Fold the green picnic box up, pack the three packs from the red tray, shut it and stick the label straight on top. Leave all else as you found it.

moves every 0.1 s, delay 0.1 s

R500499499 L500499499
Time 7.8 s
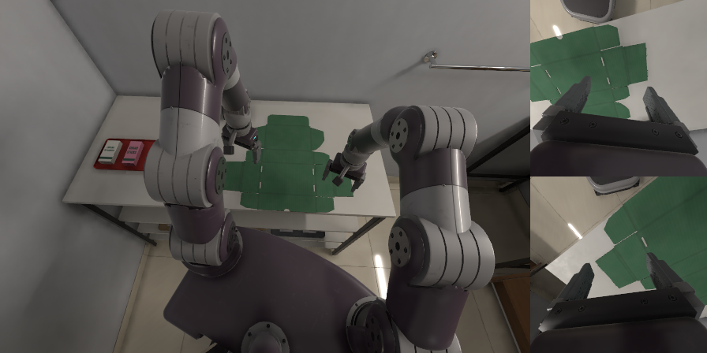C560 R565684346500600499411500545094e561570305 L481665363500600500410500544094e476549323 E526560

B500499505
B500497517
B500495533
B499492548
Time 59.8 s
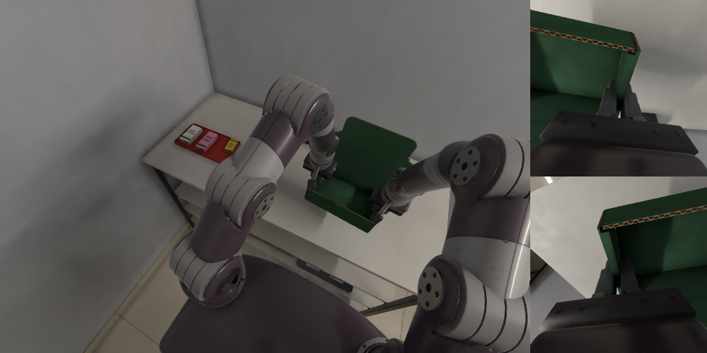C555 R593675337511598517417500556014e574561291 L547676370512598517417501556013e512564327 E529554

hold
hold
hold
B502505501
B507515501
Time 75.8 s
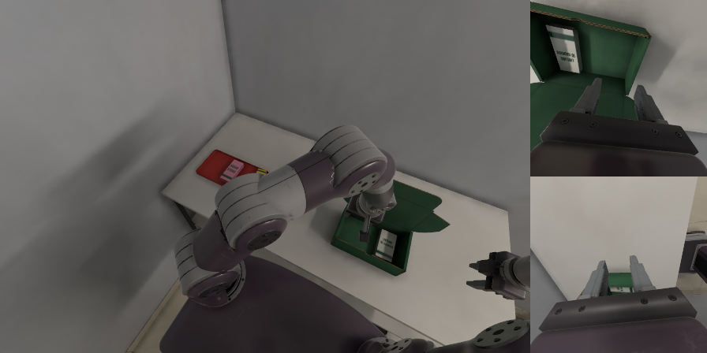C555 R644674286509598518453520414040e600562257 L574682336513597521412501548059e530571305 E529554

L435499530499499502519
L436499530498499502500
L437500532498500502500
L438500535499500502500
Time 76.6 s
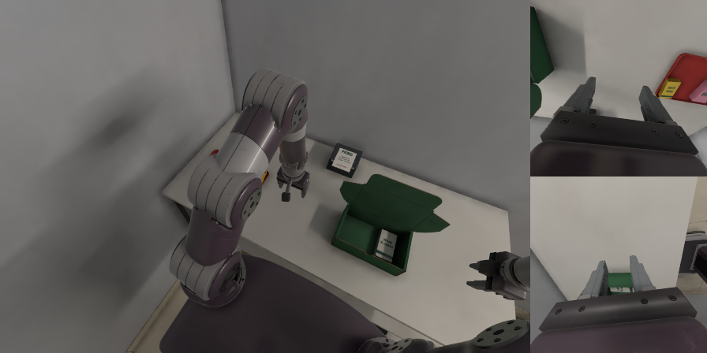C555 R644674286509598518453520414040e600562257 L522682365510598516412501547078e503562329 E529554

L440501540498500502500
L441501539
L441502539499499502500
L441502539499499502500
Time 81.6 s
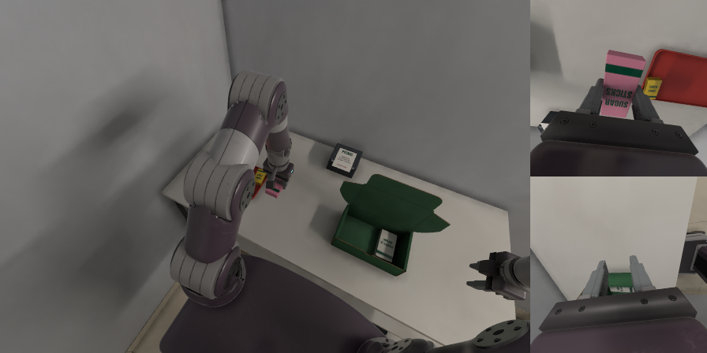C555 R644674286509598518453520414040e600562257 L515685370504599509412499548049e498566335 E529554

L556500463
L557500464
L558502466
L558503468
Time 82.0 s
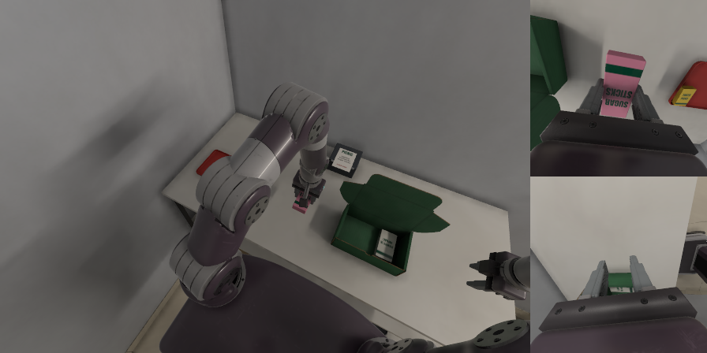C555 R644674286509598518453520414040e600562257 L539686354504599509412499548049e514566325 E529554

L559504470
L560504470
L559504471
L558504471
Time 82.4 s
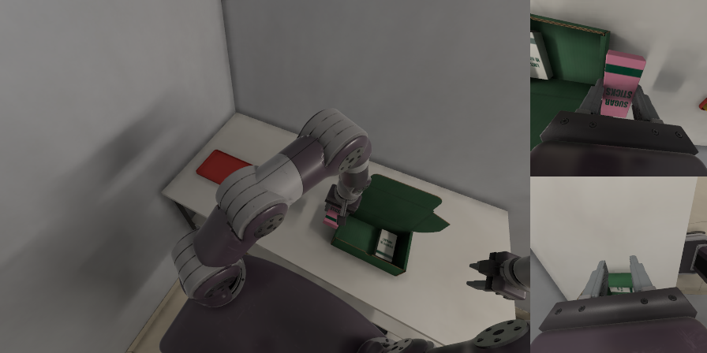C555 R644674286509598518453520414040e600562257 L565688341504600509412499548049e528573315 E529554

L557504472
L552503475
L534501483
L515500492
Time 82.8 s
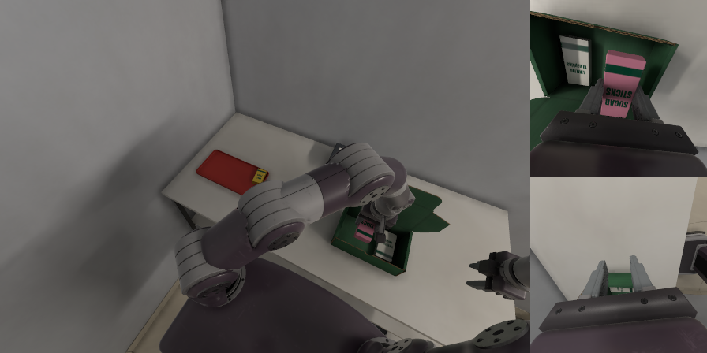C555 R644674286509598518453520414040e600562257 L589690330504600509412499548049e540584307 E529554

hold
L500498499
hold
hold
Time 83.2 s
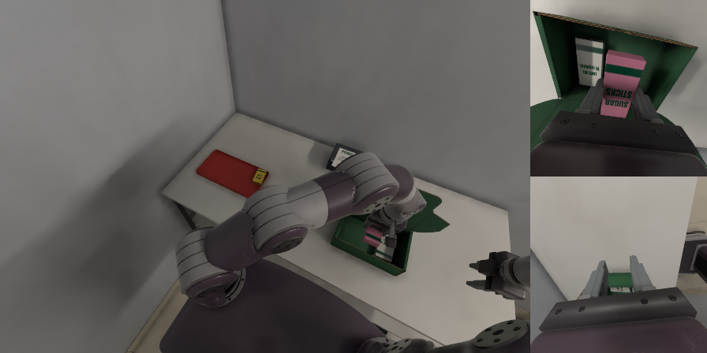C555 R644674286509598518453520414040e600562257 L593691328505600509412500548049e541586305 E529554

L500515501
L500531502
L500537502
L500533501
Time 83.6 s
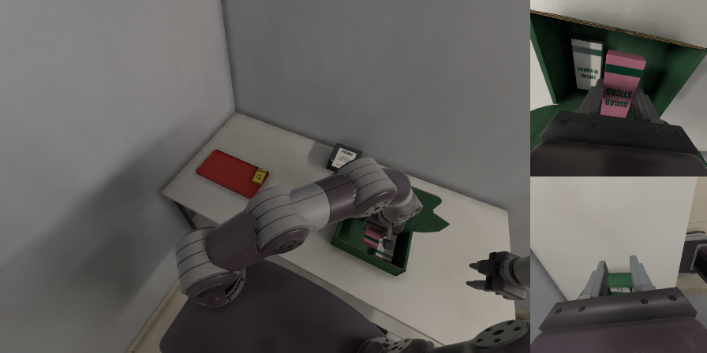C555 R644674286509598518453520414040e600562257 L594697328505600509412500548049e543592306 E529554

L498527499
L498520499
L498512499
L499507500500500500505
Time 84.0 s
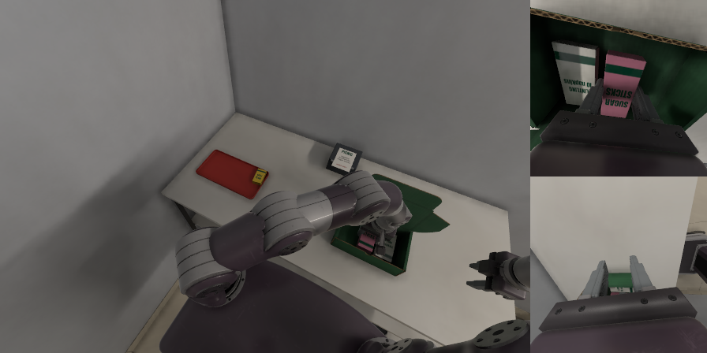C555 R644674286509598518453520414040e600562257 L594710328505600509412500548049e545602307 E529554

L500501500
hold
L498497499
L498498499
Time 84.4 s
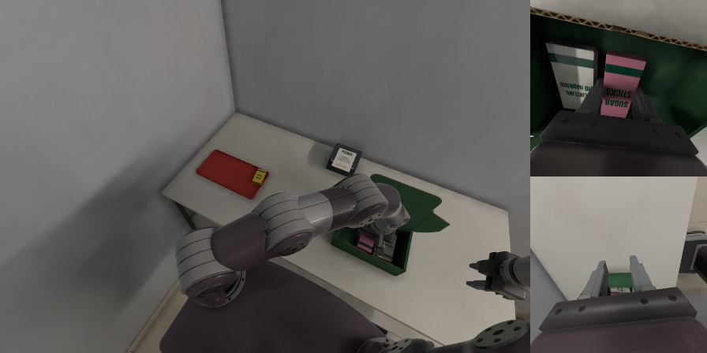C555 R644674286509598518453520414040e600562257 L594712328505600509412500548049e545604307 E529554

hold
hold
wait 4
L498499500
L497499500
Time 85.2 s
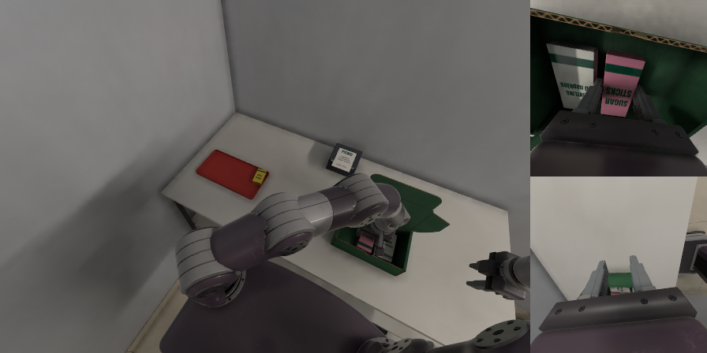C555 R644674286509598518453520414040e600562257 L594711328505600509412500548054e545603307 E529554

hold
hold
hold
L499489500
L499476500
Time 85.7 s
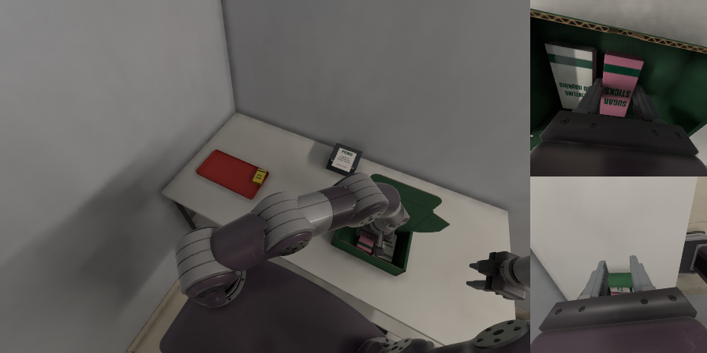C555 R644674286509598518453520414040e600562257 L593711328505600509412500548054e545603307 E529554

L495457500500499499500
L487444501500498500500
L470449510500497500500
L453463519500497500500
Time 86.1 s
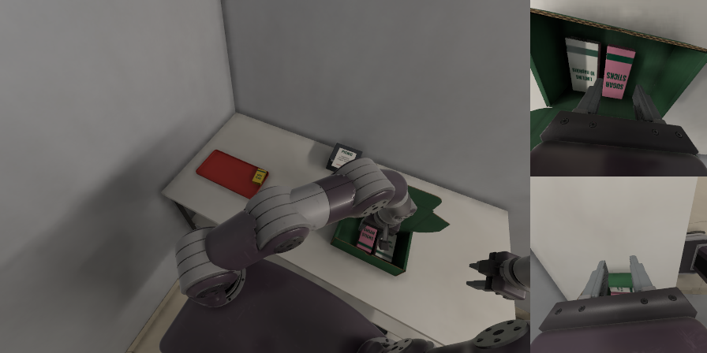C555 R644674286509598518453520414040e600562257 L591695329506599509412501547054e541588306 E529554

L443481526500497501500
L438493530500497501500
L436498530500497501500
L436498530500497501514
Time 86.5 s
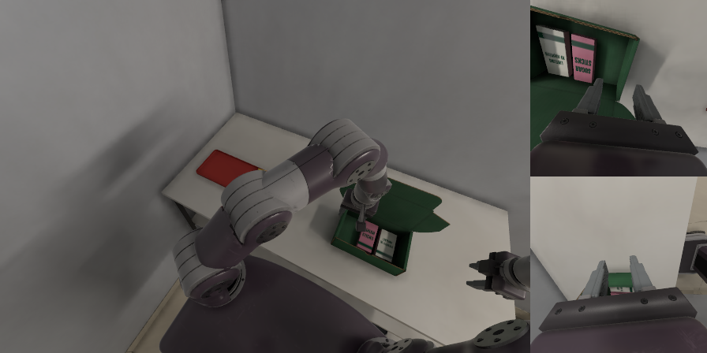C555 R644674286509598518453520414040e600562257 L570685339506599509410501543054e529572313 E529554

L437498532
L439499534501498501500
L442498539501497501500
L445498543500497501500
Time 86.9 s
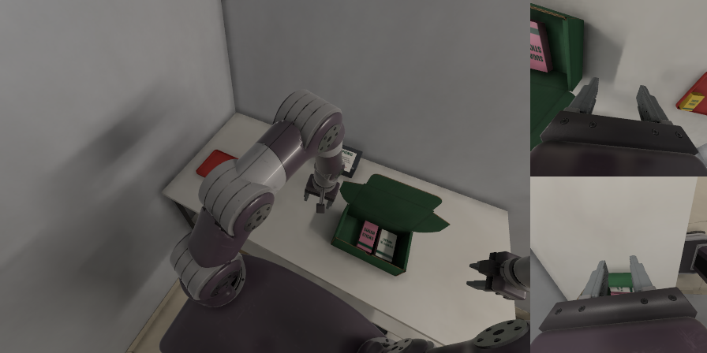C555 R644674286509598518453520414040e600562257 L543684353506599509408501540068e515566323 E529554

Re499500500 L446498546500497501500e469500530
L448498547501497501500
L448497549
L449498548501497501500
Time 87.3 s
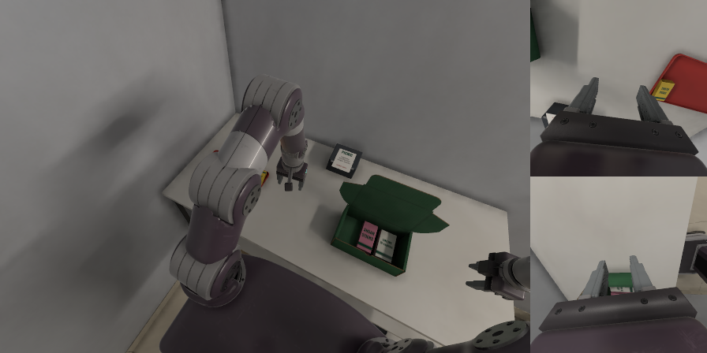C555 R644675286509598518453520414040e600564257 L521684373505599509407501536068e501567335 E529554

L449500547501497500500
L451504545501497500500
L461520536501497501500
L473535525501497501500
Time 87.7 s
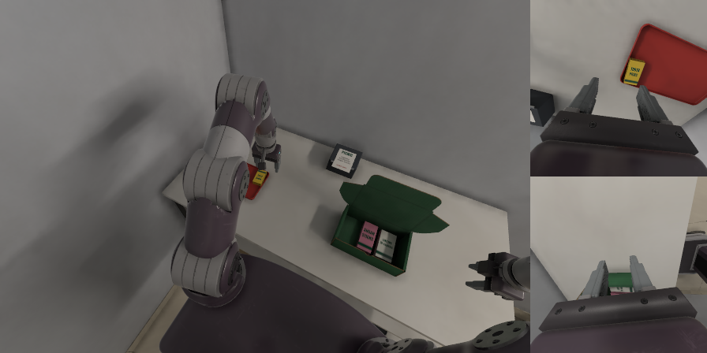C555 R644675286509598518453520414040e600563257 L500685393505599510406502533068e487572344 E529554

L485529514
L493513506
L497503501
hold
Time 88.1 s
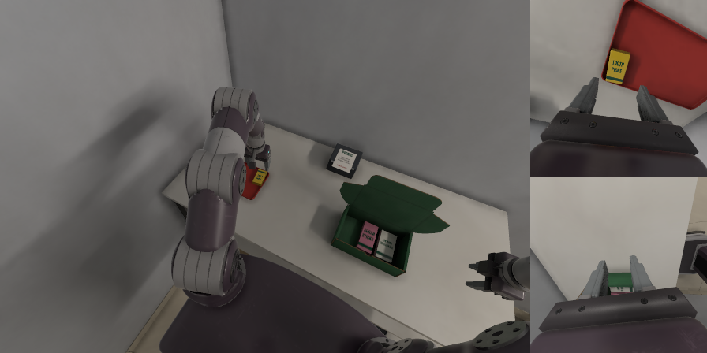C555 R644675286509598518453520414040e600563256 L493696400504599510405501530068e483583350 E529554

hold
hold
hold
hold
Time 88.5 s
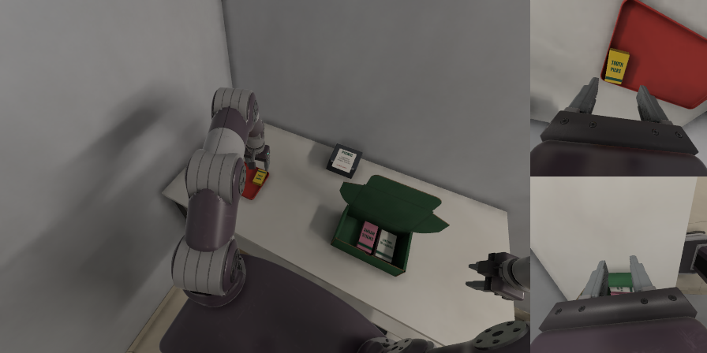C555 R644675286509598518453520414040e600563257 L493696400504599511405501530068e483583351 E529554

L500499499
L501499499
hold
hold
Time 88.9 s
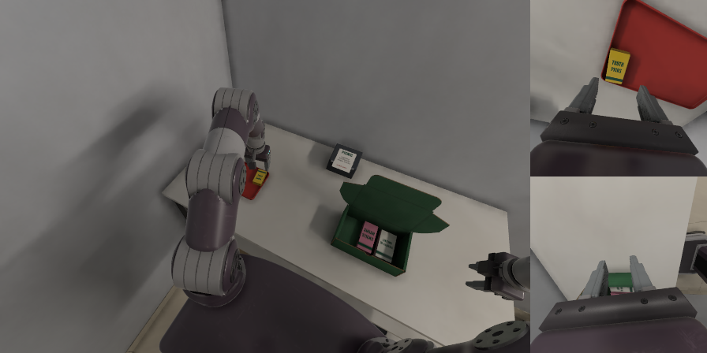C555 R644675286509598518453520414040e600563257 L493696400504599511405501530068e483583351 E529554

hold
L502512494499503500500
L504524489499506501500
L503528492
L501527496500502500500
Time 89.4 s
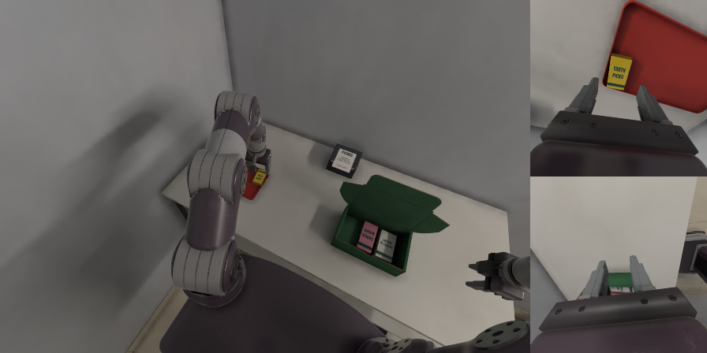C555 R644675286509598518453520414040e600563257 L494701398504599509406500534068e485587352 E529554

L500521499
L499514500
hold
L499501499
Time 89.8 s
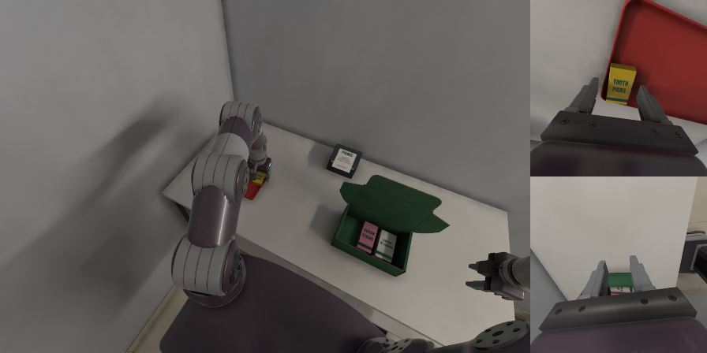C555 R644675286509598518453520414040e600563256 L494711397504600509407500536068e485595354 E529554

hold
L500499499500500500469
hold
hold
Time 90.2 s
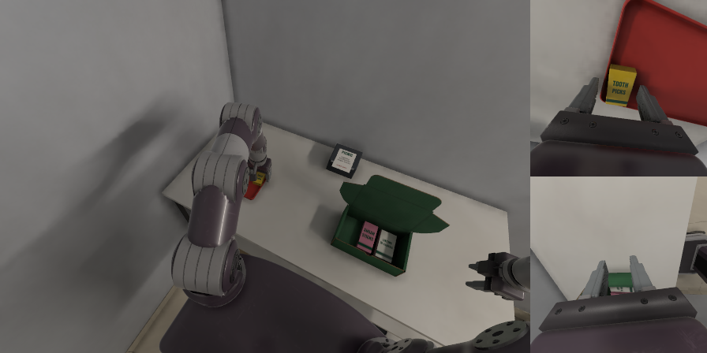C555 R644675286509598518453520414040e600563256 L494711397504600509407500536054e485595354 E529554

hold
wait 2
L499471499501500500500
L501445497
L510438488501500499500
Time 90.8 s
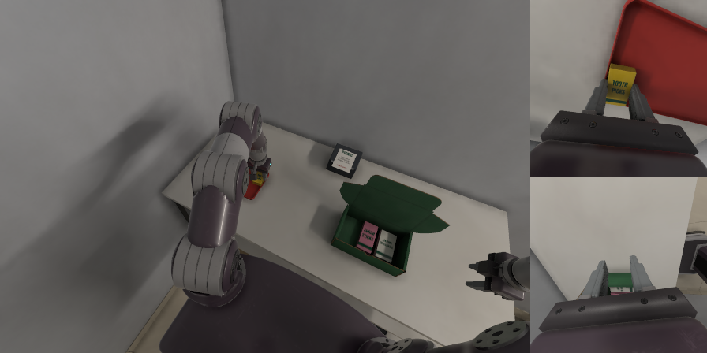C555 R644675286509598518453520414040e600563256 L494707397504599510407500536039e485591352 E529554

L521448478501501499500
L534466467500503500500
L544486459499504500500
L547496456498504500500
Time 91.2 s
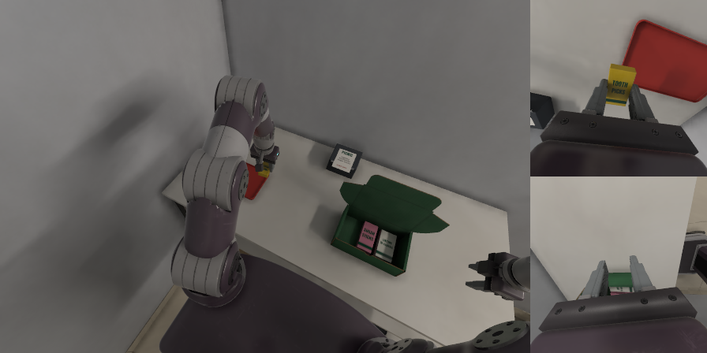C555 R644675286509598518453520414040e601563257 L503686389505599512407500538039e490571343 E529554

L548499454498505500500
L547500453499505500500
L548501452499504500500
L549501455499504500500
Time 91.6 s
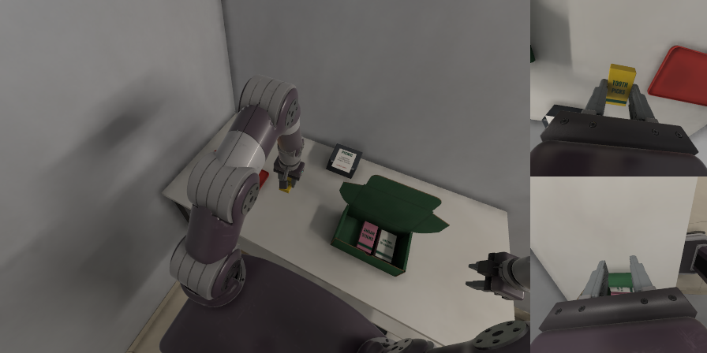C555 R644675286509598518453520414040e600563257 L524685370505599510410500544039e503567332 E529554

L551502458499504500500
L554504462
L556505466499501499500
L558506469
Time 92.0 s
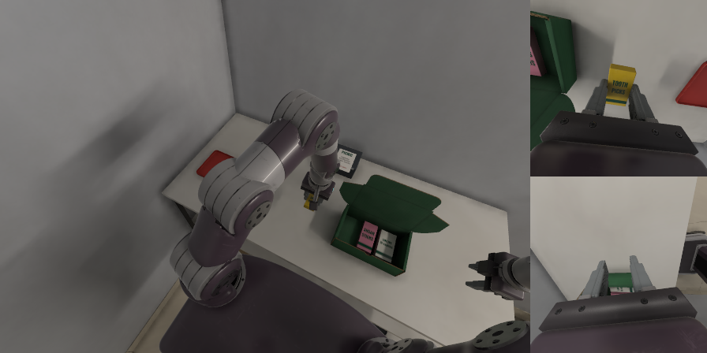C555 R644675286509598518453520414040e600563257 L546686352504599510412499548039e517568322 E529554

L559506471
L558506473
L552506476
L534504483
